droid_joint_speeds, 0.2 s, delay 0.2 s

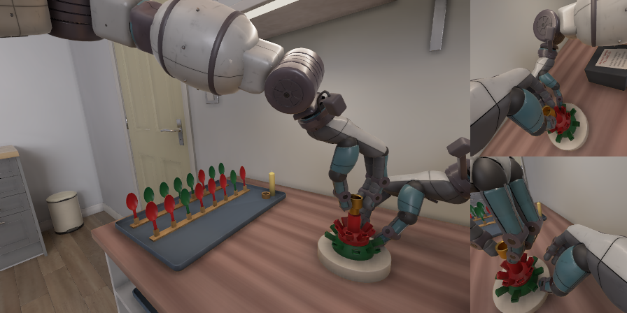R joints 87 22 -45 60 92 -77 -16, 857 -45 43, -44 38 -82, 66 75 -1, 40, tips 22 28 153, 34 88 154, 9 89 154. L joints 140 27 -123 100 73 -38 54, 791 -26 130, 0 1 -100, -85 52 0, 18, tips 21 -38 153, 33 -76 154, 9 -78 154. Torso joints 412. Base. Camera 348 -147 323, 70 68 -23, 68 -73 -7

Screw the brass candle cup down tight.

[-0.01, -0.01, 0.01, -0.01, -0.01, 0.00, -0.01, 0.63, 0.000, 0.000, 0.000, 0.000, 0.000, 0.000, 0.000, 0.000, 0.000, -0.47, 0.17, 0.61, -0.28, 0.93, -0.26, -2.01, 0.97, 0.000, 0.000, 0.000, 0.000, 0.000, 0.000, 0.000, 0.000, 0.000, 0.006, 0.000, 0.000, 0.00]
